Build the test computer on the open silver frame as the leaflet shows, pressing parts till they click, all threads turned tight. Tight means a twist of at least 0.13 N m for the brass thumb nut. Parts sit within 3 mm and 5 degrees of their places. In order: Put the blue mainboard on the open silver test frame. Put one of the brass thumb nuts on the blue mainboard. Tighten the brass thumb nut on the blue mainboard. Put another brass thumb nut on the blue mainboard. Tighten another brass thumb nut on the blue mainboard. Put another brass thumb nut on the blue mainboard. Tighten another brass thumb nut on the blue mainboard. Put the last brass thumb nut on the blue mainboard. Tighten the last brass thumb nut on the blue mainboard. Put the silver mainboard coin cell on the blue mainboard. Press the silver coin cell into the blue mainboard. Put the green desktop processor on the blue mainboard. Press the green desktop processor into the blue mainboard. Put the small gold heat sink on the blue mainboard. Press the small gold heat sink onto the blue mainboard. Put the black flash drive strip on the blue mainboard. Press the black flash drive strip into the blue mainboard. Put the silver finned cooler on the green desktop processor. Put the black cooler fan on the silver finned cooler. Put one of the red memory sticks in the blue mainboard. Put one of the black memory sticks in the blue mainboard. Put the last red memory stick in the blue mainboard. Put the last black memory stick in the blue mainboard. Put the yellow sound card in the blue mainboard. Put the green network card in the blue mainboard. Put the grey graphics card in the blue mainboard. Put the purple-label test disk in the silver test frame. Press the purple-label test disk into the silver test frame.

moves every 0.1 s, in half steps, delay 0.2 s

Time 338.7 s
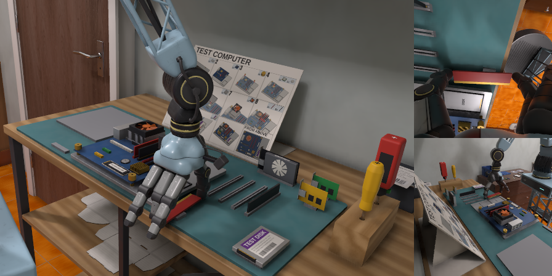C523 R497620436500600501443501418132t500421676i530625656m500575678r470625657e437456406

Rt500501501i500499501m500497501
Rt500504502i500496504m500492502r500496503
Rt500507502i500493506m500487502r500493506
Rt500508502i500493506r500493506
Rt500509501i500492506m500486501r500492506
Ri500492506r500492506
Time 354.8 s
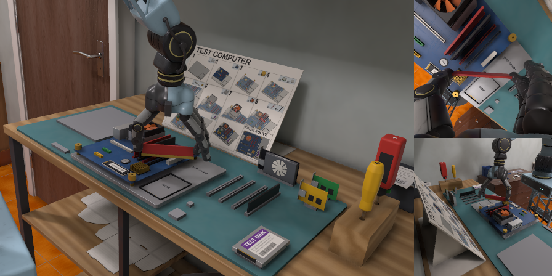C523 R486602477499598518600500509124t500423676i530595676m500570678r470595676e428454405

R489498544506434506500
R489498541504440504500
R491498534506450503500
R494500528506462503500
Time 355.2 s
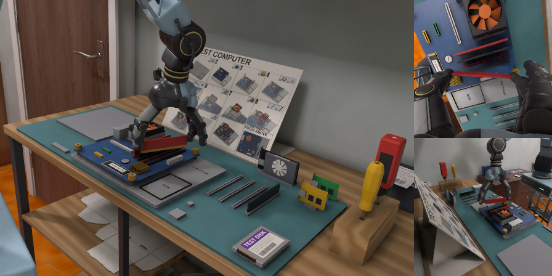C523 R483602487487598518583501556124t500423676i530595676m500570678r470595676e434456410

R497506520503472503500
R498514510500484503500
R498516504501494501500
hold
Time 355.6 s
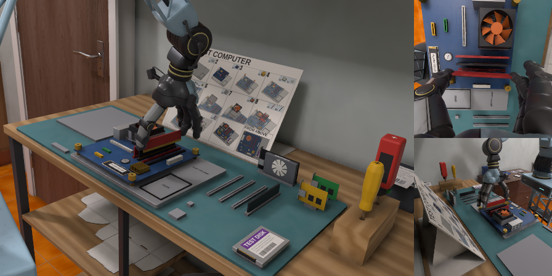C523 R481603492481597516565501576124t500423676i530595676m500570678r470595676e439459414

R500502500500500500500
hold
hold
R501506499499500499500
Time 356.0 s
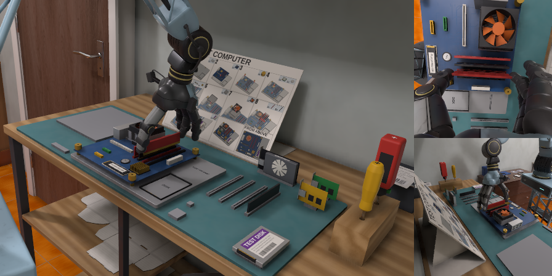C523 R481605493480597516564501577124t500423676i530595676m500570678r470595676e440460415

R500510497
R499516499
R501518499
R501516499
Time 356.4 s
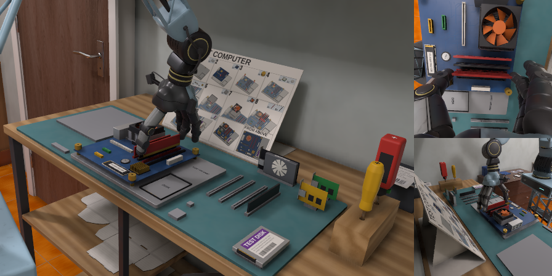C523 R481606493481597515564501577124t500423676i530595676m500570678r470595676e440461416

R500510500
R500504500
hold
hold
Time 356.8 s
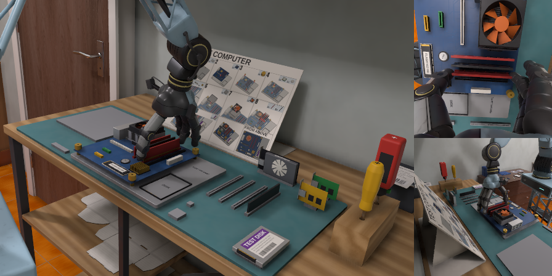C523 R481609493481597515564501577124t500423676i530595676m500570678r470595676e442462418

R500506500
R500512500
R500514500
R500518500
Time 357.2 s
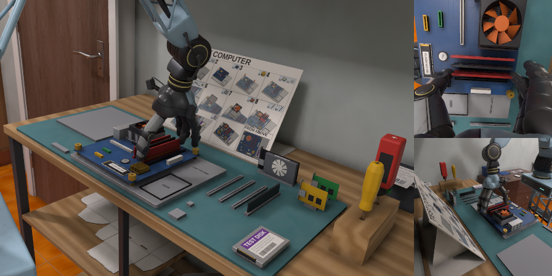C523 R481609493481597515564501577124t500423676i530595676m500570678r470595676e442462418

R500520500499500499500
R500520500
hold
hold
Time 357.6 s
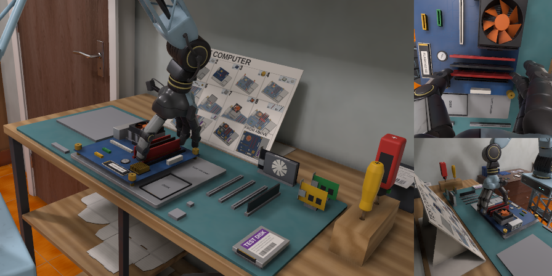C523 R481610493481597515564501577124t500422676i530595676m500570678r470595676e442462418

R500512500
R499506499
R499502499
R500498500
R500498500
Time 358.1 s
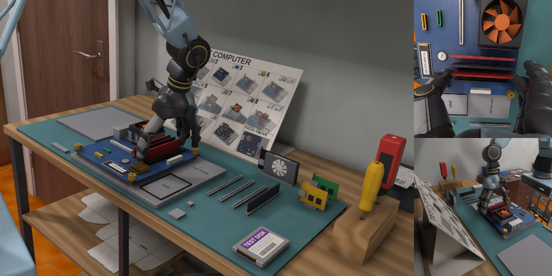C523 R481610493481597515564501577124t500422676i530595676m500570678r470595676e442462418

R500498500
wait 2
Rt500518503m500474501
Rt500501500m500500501
Rt500499500m500501500
hold
Rt500499500m500499500
Rm500500501
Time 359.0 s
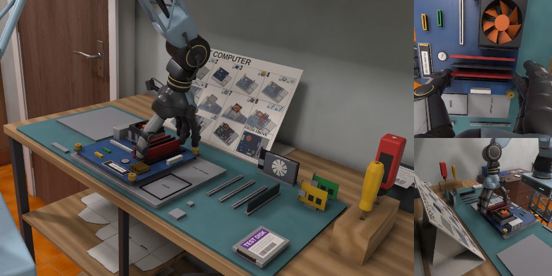C523 R481610493482597515564500577128t500421676i530595676m500572679r470595676e442462418

Rt500499501
Rm500501500
hold
Ri500530480m500504499r500530481
Rt500502500
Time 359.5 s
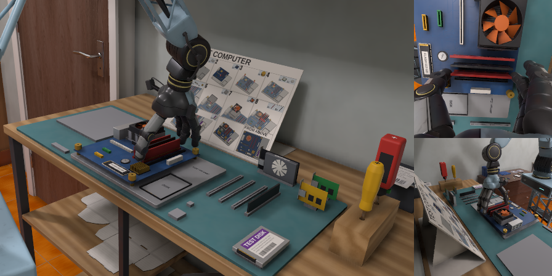C523 R481610493481597515564501577131t500419676i530595676m500573679r470595676e442462418

hold
Ri500509493m500502500
R499498499t500496500m500506500
R499496499m500505500
